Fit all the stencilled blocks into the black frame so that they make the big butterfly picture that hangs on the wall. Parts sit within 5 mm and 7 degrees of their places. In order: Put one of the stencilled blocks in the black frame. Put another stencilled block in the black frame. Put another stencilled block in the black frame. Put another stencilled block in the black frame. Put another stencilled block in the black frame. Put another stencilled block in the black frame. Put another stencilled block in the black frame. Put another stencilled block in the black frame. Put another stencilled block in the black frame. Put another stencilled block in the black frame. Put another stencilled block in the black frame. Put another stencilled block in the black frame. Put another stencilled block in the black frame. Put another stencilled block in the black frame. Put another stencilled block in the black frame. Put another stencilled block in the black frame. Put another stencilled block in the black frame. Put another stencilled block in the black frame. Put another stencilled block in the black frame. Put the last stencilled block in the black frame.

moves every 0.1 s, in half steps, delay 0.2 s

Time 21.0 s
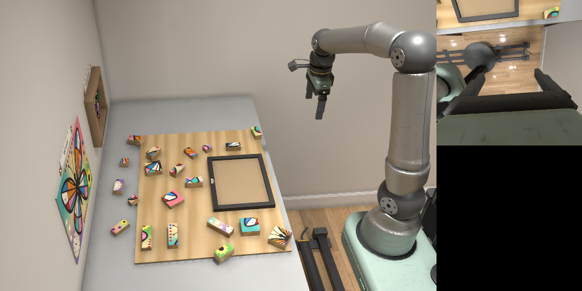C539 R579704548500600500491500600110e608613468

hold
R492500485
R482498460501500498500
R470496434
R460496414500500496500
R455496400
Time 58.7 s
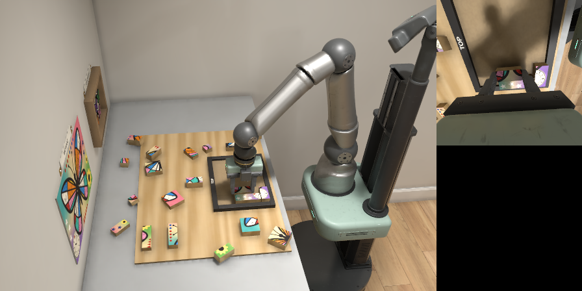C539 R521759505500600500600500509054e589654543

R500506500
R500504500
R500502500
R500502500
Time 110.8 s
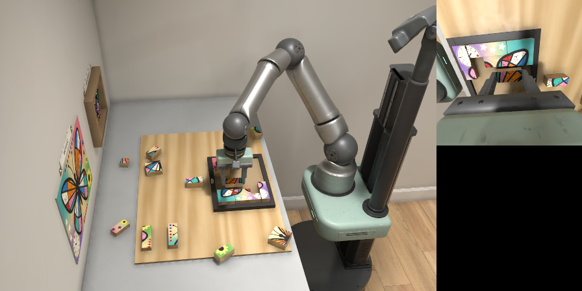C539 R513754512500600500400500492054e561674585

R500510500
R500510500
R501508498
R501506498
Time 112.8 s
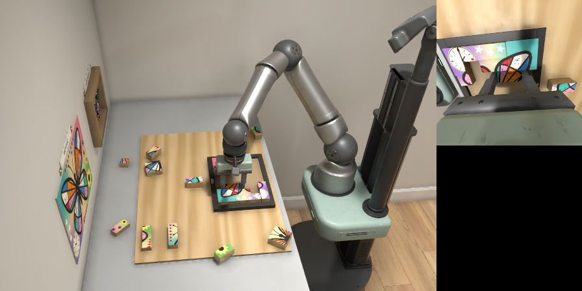C539 R513760512500600501400500492054e559675584

hold
R501500498
hold
hold
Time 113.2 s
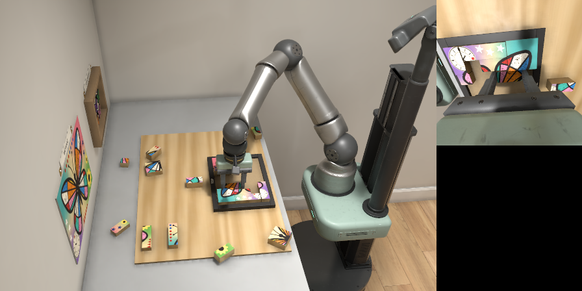C539 R513760512499600500400499491054e560675585

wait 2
R501502498
R501504498
R502506496
R502506496
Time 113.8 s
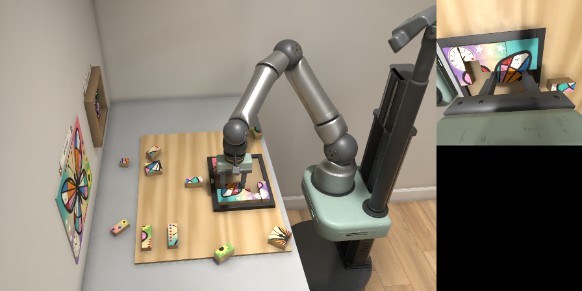C539 R513760512499600500400499491054e560675585

hold
hold
R501500498500500500510
R501502498500500500508
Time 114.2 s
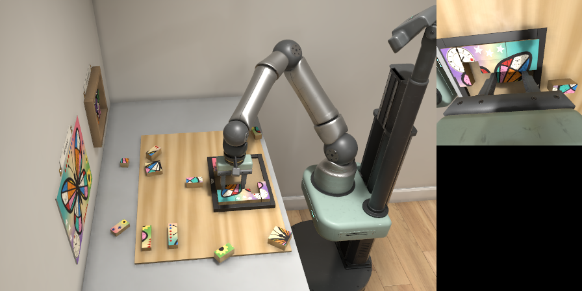C539 R513761511499600500400499491054e559675585

hold
R500500500
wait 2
R500480500
R495460502501498498485e506496505
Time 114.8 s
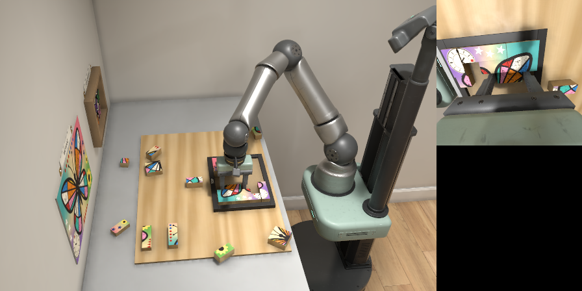C539 R513761511499600500400499491062e559675584

R478452509503494499500e498502504
R453456519506488501500e489508499
R425468530510478503500e471518495
R402482541514472503500e455530492
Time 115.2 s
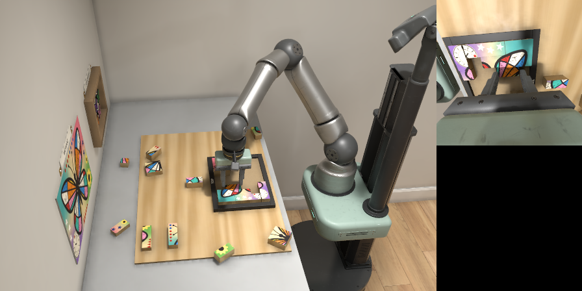C539 R510753513499600501401500488047e559675585

R391492547516466503500
R389498546517460506500
R386500547520454510500
R384500546521452512500e458534486
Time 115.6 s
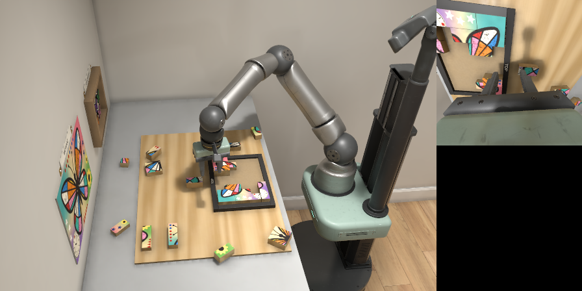C539 R488749522496599511406500465047e549682582

R382498545521450517500e464534492
R382498545520448519500e471530495
R383498544517448519500e474530499
R382498543515450520500e476534504
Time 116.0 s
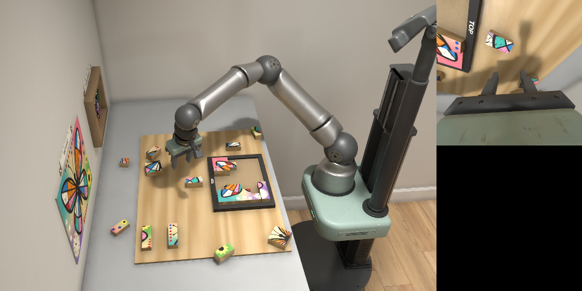C539 R463749532481596522425500434047e540690580

R382496543513454520500e474538503
R382498541511460519500e471542499
R386506538507466517500e469546496
R394516535506470516500e468550493
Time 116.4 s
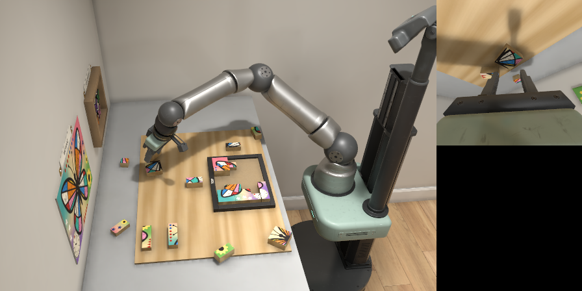C539 R438749542461590521453500412047e534699580

R423526527503480512500e475542497
R454530513501488507500e484532501
R478524505
R493516501501498503500
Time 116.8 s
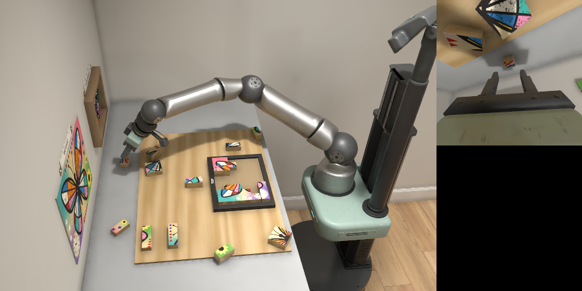C539 R418753548450585516470500405047e528708579

hold
hold
hold
hold
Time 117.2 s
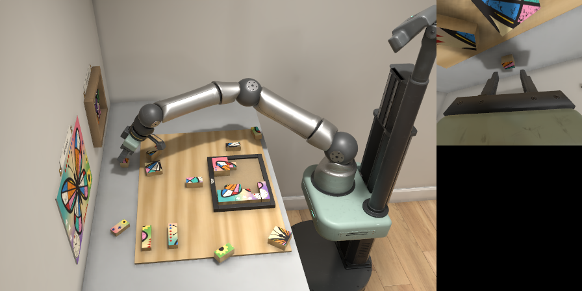C539 R417756549449585515472500404047e528709579

hold
R499510502500498500500
R497518501
R497522501
R500520500
R500516500
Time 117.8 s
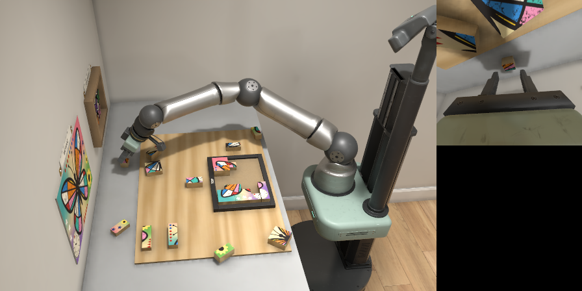C539 R416758549449585515472500404047e528710580

R500508500
R501504498
hold
R500500500
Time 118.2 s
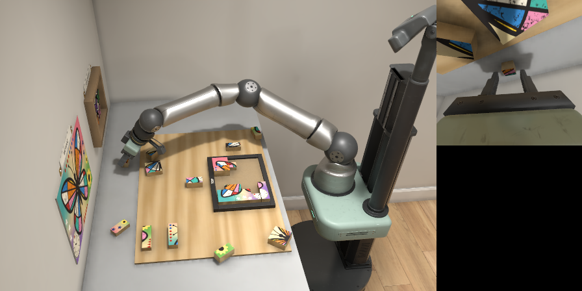C539 R416761549449585515472500404047e528710580

R500500500500500500473
hold
hold
hold
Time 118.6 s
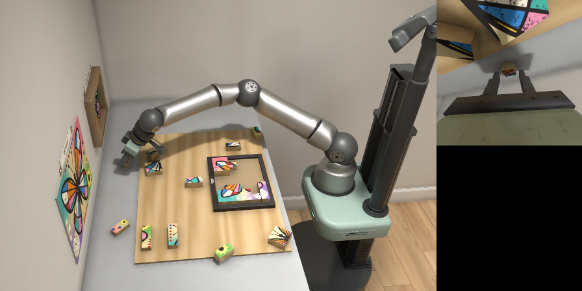C539 R416761549449585515472500404027e528710580

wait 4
R500486500
R502470501500502500500
R509448500500516500500
R522434500500532500500e507468472
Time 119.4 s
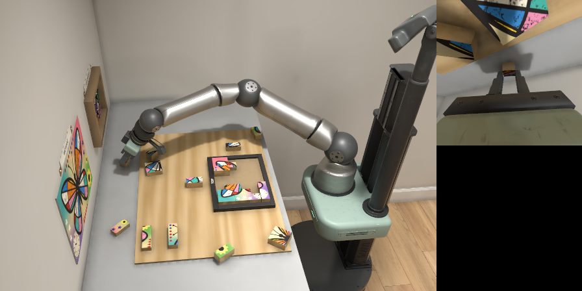C539 R416759549449585515472500404026e528709580

R553434497500548500500e517454475
R580446495500560500500e524444478
R592464493500566500500e524450478
R590486493500568500500e516464477
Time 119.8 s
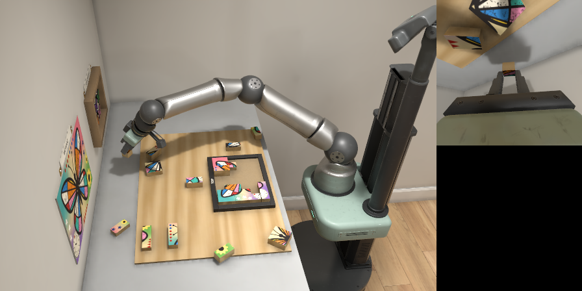C539 R425746549455584528447500415026e532699575

R586498493501568498500
R582502491499568497500
R577502493499568497500
R575502492501568498500
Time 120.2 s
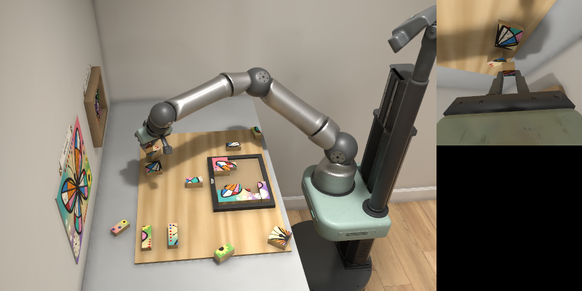C539 R444743547474584547412499452026e534692569

R573502491500568500500e508478461
R572502488500568500500e516466452
R571500487498568499500e516470459
R571500487498568499500e515476469
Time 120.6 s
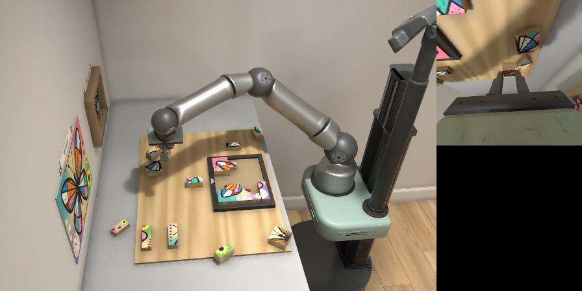C539 R460743545500584554400499502026e537687561

R573500487498566499500e514480485
R575500483501566498500
R577502484501568498500
R578502482498568499500
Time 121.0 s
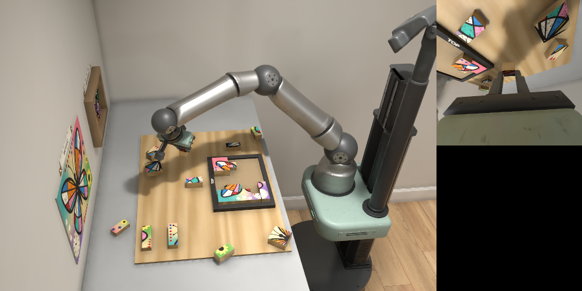C539 R476743542526585546414499550026e540682558

R586500479498566499500
R591502477498566499500
R601506475498566499500
R603512476498562499500e572450517
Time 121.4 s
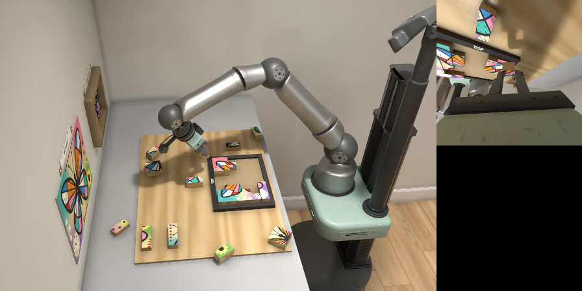C539 R494743537545585528449499586026e549675561

R584518478498548499500e558462513
R555524487498532499500
R528522493500516500500
R510514498
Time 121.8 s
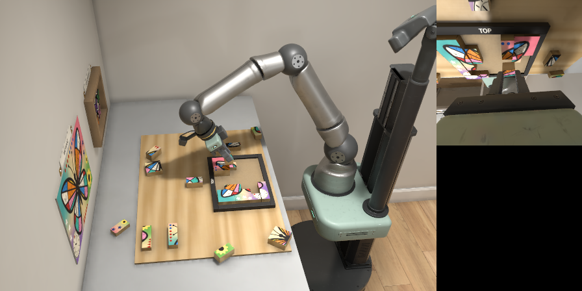C539 R514746533553585507488500599026e562666563

hold
R500502500
hold
hold
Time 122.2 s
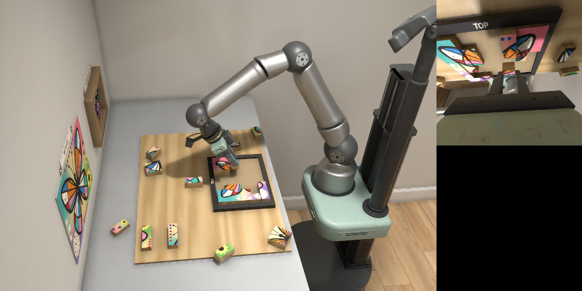C539 R516749532553585505492499600026e562666563

hold
R499502502
R496504503
R496508503
R497510501
R500510500
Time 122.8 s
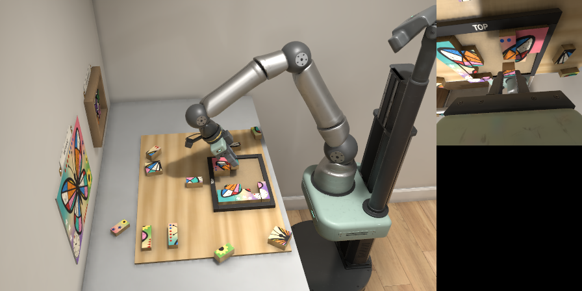C539 R515749532553585505492499600026e562666563

R500512500
R500512500
R500512500
R500510500
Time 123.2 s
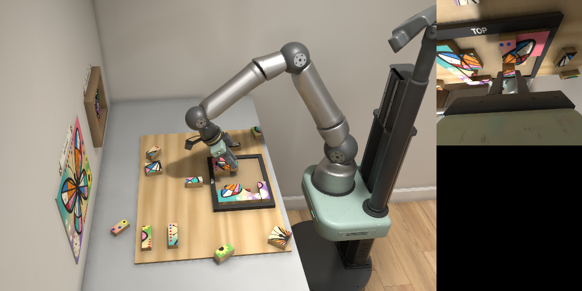C539 R515752533553585505492499600026e561667563

R500510500
R499508502
R499508502
R500510500
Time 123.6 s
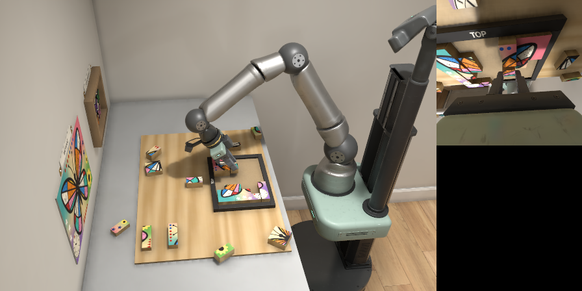C539 R515754533553585505492499600026e560667564

R500512500
R500510500
R500506500
R500504500
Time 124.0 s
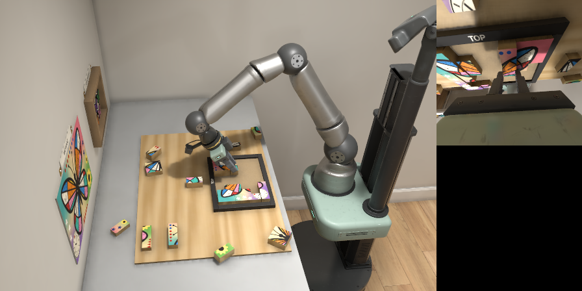C539 R515756533553585505492500600026e559668564

hold
hold
R500500500500500500510
R500502500500500500508
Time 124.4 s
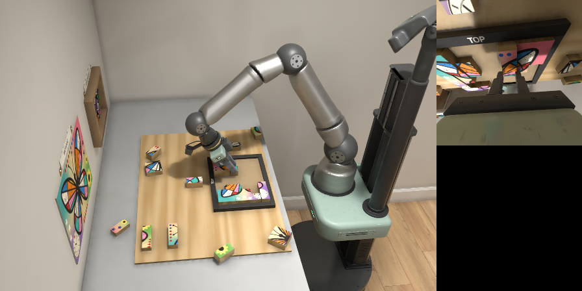C539 R515757533553585505492499600026e559668564

hold
hold
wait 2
R500484500
R498470504499500502506
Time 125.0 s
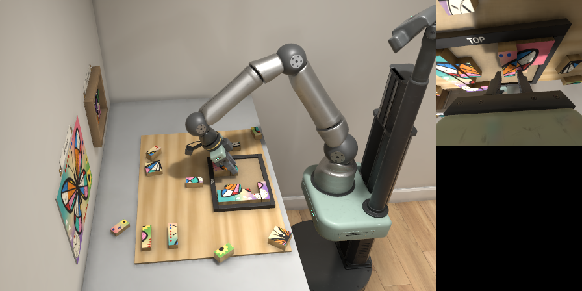C539 R515757533553585505492499600034e559668564

R499462526498500508500
R497464552498500519500
R494476581497500539500
R491492602496500554500
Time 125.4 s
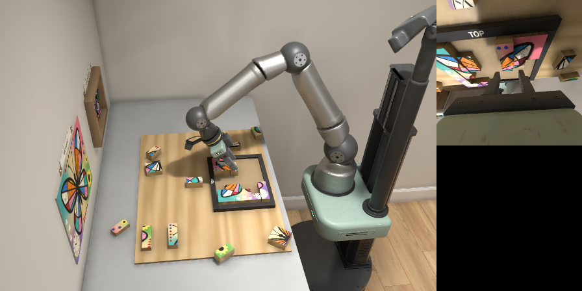C539 R515751537549587504492500600040e567664564

R492506612495500556500
R491516607496498549500
R493526579499498535500
R495530547499500520500
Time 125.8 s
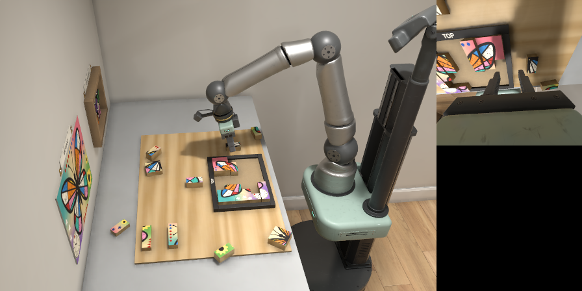C539 R513750559513599501492500600040e590655559

R497524521500500509500
R499514506
R500506500
hold
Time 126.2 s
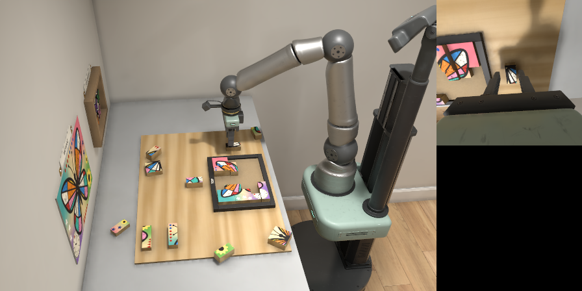C539 R512755568499600500491500600040e592654559

hold
hold
hold
R500512500
R499524502
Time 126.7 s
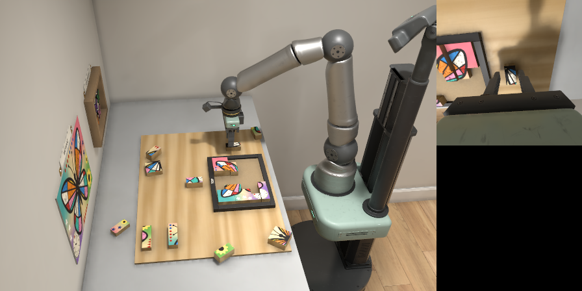C539 R512756568500600500491500600040e592654559

R499528502
R500526500
R500518500
R499510502
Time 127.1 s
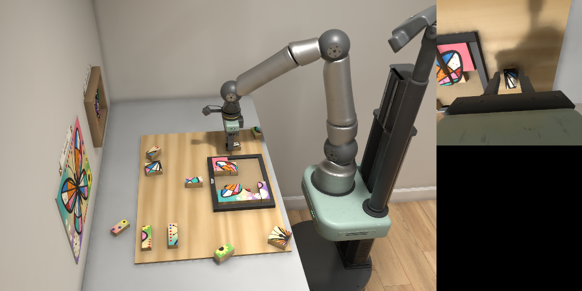C539 R512761568500600500491500600040e590655561

hold
hold
R500500500500500500480
hold
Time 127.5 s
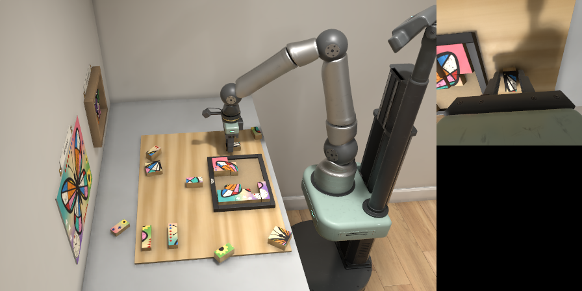C539 R512763568500600500491500600040e589655562

hold
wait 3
R500492500
R501480498500502500500
R504458487500518500500
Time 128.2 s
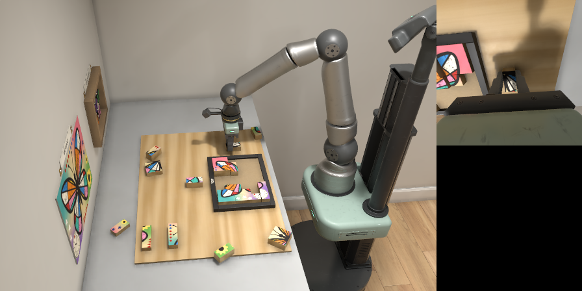C539 R512763568500600500491500600026e589655561

R508440470500536500500
R512444448500552500500
R515462432498562499500
R517480428498568499500
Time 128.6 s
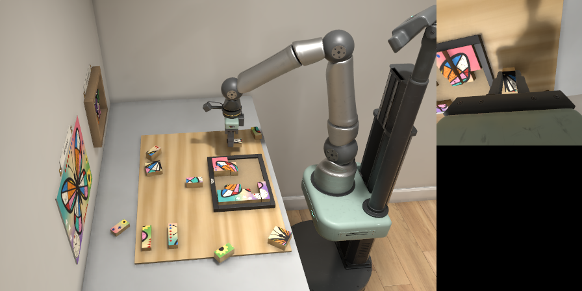C539 R513752564499600501510499599026e595653554

R516492434500568500500
R515498436500568500500
R514500438499568502500
R513500437499568502500
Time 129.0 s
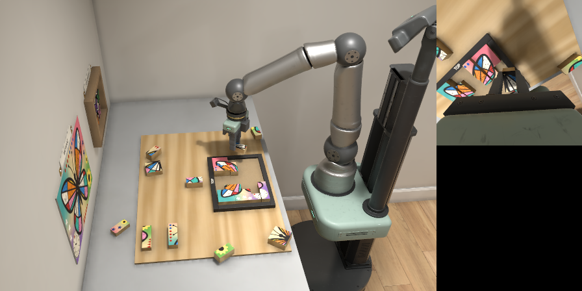C539 R517749549500600501558500582026e600652548

R515502432498568499500
R518506422498568499500
R520510418500566500500
R516520430500552500500
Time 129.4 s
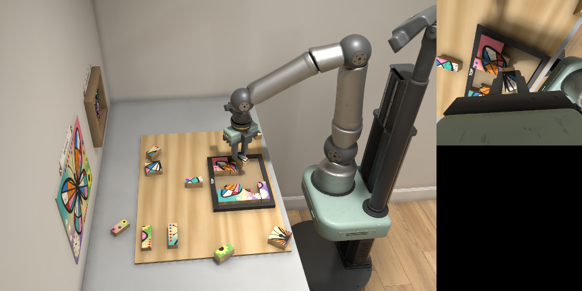C539 R520749534500600501591500542026e602652546

R510526447497536501500
R506522470497518501500
R503514490
R500506500
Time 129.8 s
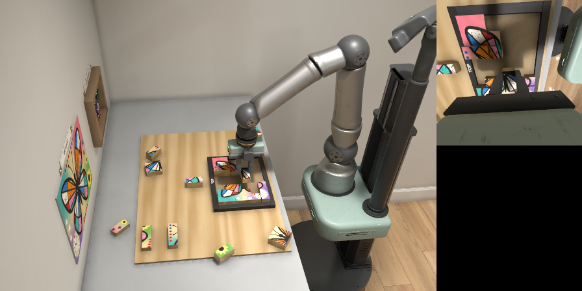C539 R523753520500600500600500509026e599652546

hold
R500500500
hold
hold
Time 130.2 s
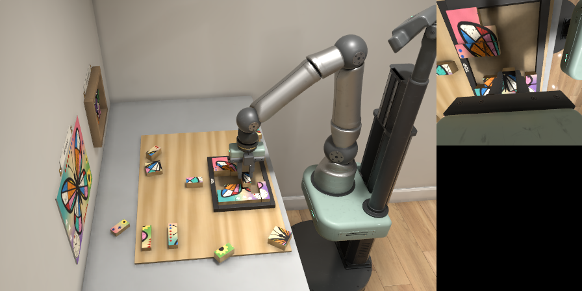C539 R523755520500600500600500508026e599653546

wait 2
R497504501
R497508501
R498510499
R500510500
R500510500
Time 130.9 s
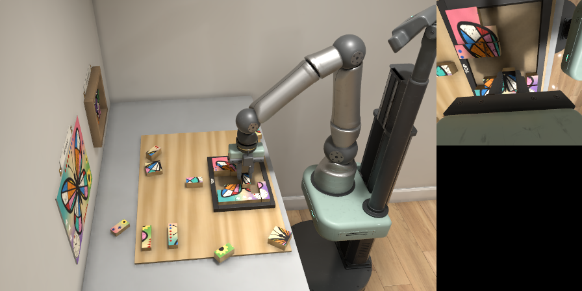C539 R523756520500600500600500508026e597653547

R498510499
R498510499e487502514
R500510500e488502512
R499510502
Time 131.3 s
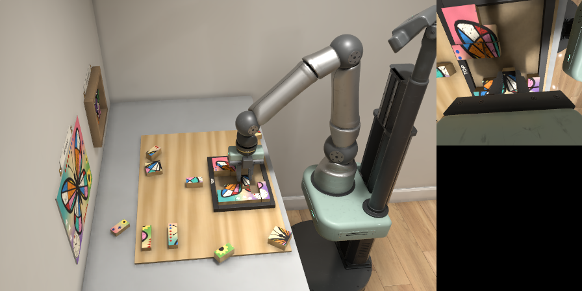C539 R523758519500600500600500509026e595653549

R501510498
R500508500
R500504500
R500502500
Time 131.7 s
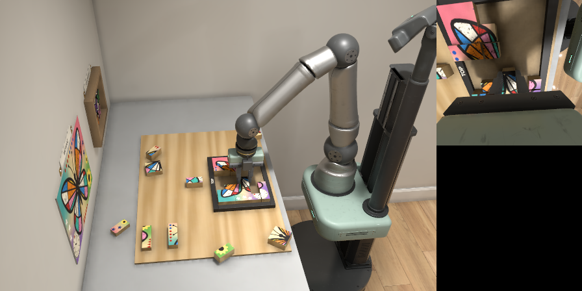C539 R523760519500600500600500509026e593653550

R500502500
hold
hold
R500500500500500500510
R500500500500500500508
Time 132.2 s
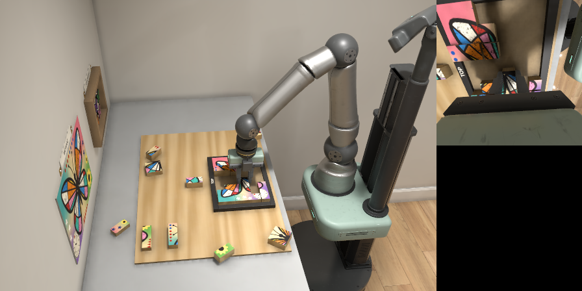C539 R523761519500600500600500508026e593653550

hold
hold
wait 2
R500486500
R496470500500496500506
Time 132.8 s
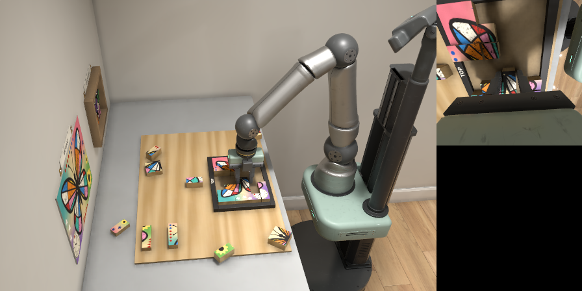C539 R523761519500600500600500508034e593653550

R480458499500482500500
R462454501500464500500
R444464502500448500500
R434480499500436500500
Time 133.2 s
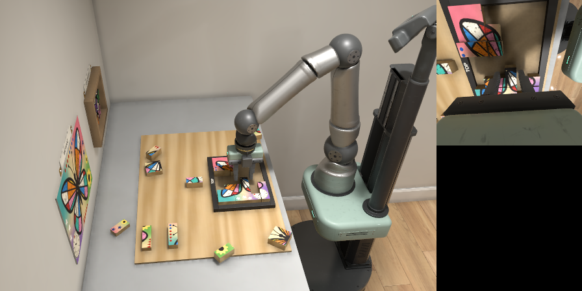C539 R520754519499600500598501518040e594653549

R434492499500432500500
R443494499502432501500e433524541
R446498501502434501500
R446500501500434500500
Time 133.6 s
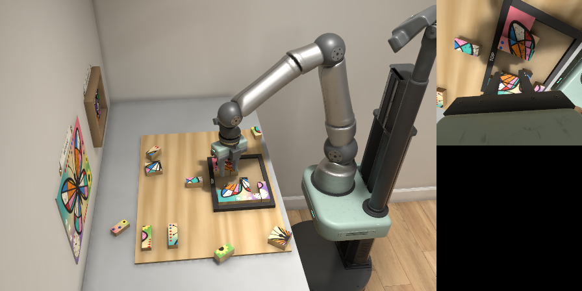C539 R506749519500600500579500562040e580657558

R443500499500432500500
R440502500500432500500
R434506499500434500500
R429510499500436500500e425550526
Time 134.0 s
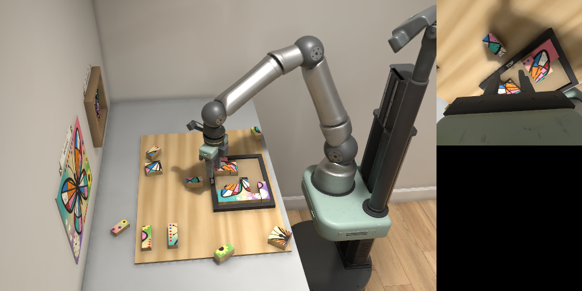C539 R494749520500600500538500593040e566664565

R436518500500450500500e435550520
R451524501500466500500e451540510
R474520499501482503500e473522505
R489512499e490508502
